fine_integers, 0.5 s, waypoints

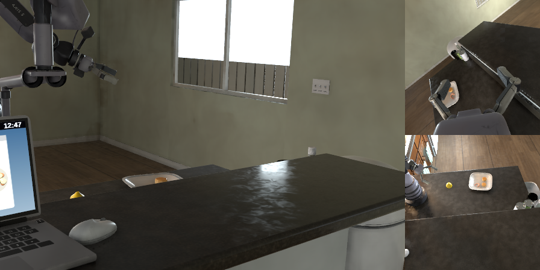R 297 -188 443, 84 -36 -41, -45 -88 -15, 92. Camera -350 -1370 544, 62 77 -19, 78 -62 4
29691,-18848,44260,24359,-7112,16287,9200

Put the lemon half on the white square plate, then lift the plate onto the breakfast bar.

32552,-18916,42496,25021,-7385,16176,9200
